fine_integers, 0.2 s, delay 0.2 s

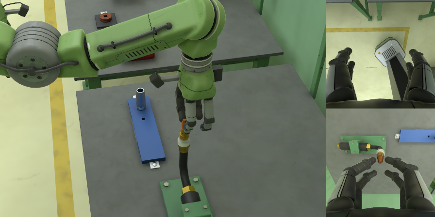R 483 -614 220, -1 0 -100, 58 82 -1, 19, tips 18 -17 147, 18 18 147, -18 17 146, -18 -17 146. L 382 -74 186, 1 -2 -100, -64 -77 1, 126, tips 18 74 147, 18 -74 147, -18 -74 147, -18 74 147. Base. Camera -165 -1101 979, 56 49 -67, 66 -75 0
48280,-61372,22011,-9506,-29885,65,1908,1842,-1738,14698,1842,1769,14681,-1842,1716,14643,-1842,-1702,14650,38155,-7434,18626,29372,-10544,241,12610,1842,7401,14657,1842,-7408,14653,-1842,-7408,14653,-1842,7408,14653,0,0,0

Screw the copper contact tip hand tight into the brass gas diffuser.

48492,-59783,21972,4996,-30971,2,1913,1842,-1783,14720,1842,1766,14704,-1842,1727,14638,-1842,-1714,14645,38147,-7416,18630,29372,-10544,246,12610,1842,7401,14657,1842,-7408,14653,-1842,-7408,14653,-1842,7408,14653,4,-3,-2
